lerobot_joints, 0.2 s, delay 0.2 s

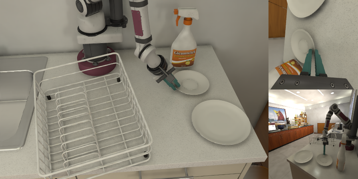R joints -38 41 127 82 36 102, 199 314 936, -17 52 -83, 26 -79 -55, 9. Camera 929 107 1634, -72 4 -69, 7 100 -1
{"j1.pos": -37.8, "j2.pos": 41.0, "j3.pos": 127.3, "j4.pos": 82.0, "j5.pos": 36.4, "j6.pos": 102.0, "grip.pos": 11}

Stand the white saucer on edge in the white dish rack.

{"j1.pos": -37.8, "j2.pos": 41.0, "j3.pos": 127.3, "j4.pos": 82.0, "j5.pos": 36.4, "j6.pos": 102.1, "grip.pos": 0}
